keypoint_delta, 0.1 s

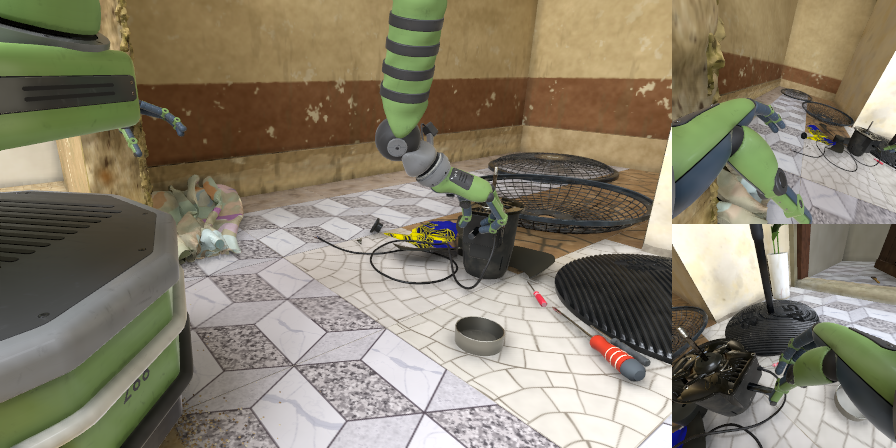R 269 286 837, 29 82 49, 86 0 -51, 26, tips 15 20 147, 23 61 143, 6 63 143. L -392 145 998, 75 64 -15, -39 24 -89, 118, tips 15 27 141, 23 -110 144, 6 -110 144. Camera 452, 0 33 95, 100 0 0

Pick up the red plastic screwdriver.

R501503503497499501505499497t500497499i500503501m500502500 L500500500500500500500500500
